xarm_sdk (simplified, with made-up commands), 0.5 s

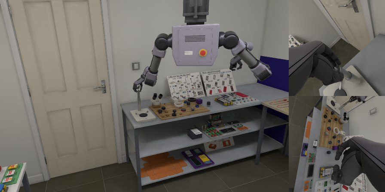R 458 -353 1213, 34 -25 -91, 11 97 -23, 4, tips 15 33 108, 22 60 109, 5 44 74, -11 40 66, -27 38 59. L 424 533 1010, 0 0 -100, 36 -93 0, 22, tips 15 -27 124, 22 -64 126, 5 -65 125, -11 -40 66, -27 -38 59. Base. Camera -1480 -14 1639, 92 23 -33, 23 -97 -5
right.set_servo_cartesian([458.1, -352.8, 1212.8, -166.1, 20.9, 178.8])
right.set_gripper_position(36)
right.move_thumb(15.4, 32.9, 108.5)
right.move_index(22.1, 60.3, 109.2)
right.move_middle(5.0, 43.7, 74.0)
right.move_ring(-11.3, 39.8, 65.7)
right.move_little(-27.0, 37.5, 59.2)
left.set_servo_cartesian([423.5, 532.8, 1009.7, -180.0, -0.1, 20.9])
left.set_gripper_position(197)
left.move_thumb(14.5, -27.0, 124.3)
left.move_index(21.9, -63.7, 125.6)
left.move_middle(5.0, -64.8, 125.4)
left.move_ring(-11.3, -40.2, 65.9)
left.move_little(-27.1, -37.7, 59.1)
base.move(0.0, 0.0, 0.0)

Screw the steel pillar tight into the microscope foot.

right.set_servo_cartesian([457.9, -352.8, 1212.5, -166.1, 20.8, 178.8])
right.set_gripper_position(37)
right.move_thumb(15.1, 32.3, 108.5)
right.move_index(22.3, 60.8, 109.1)
right.move_middle(5.0, 43.8, 73.7)
right.move_ring(-11.5, 40.0, 65.2)
right.move_little(-27.0, 37.7, 58.5)
left.set_servo_cartesian([423.8, 532.1, 1009.4, -180.0, -0.1, -0.4])
left.set_gripper_position(0)
left.move_thumb(18.2, -61.0, 110.1)
left.move_index(20.6, -46.1, 118.9)
left.move_middle(5.0, -49.0, 118.1)
left.move_ring(-11.4, -40.3, 61.9)
left.move_little(-27.1, -37.7, 55.8)
base.move(0.1, 0.1, 0.0)
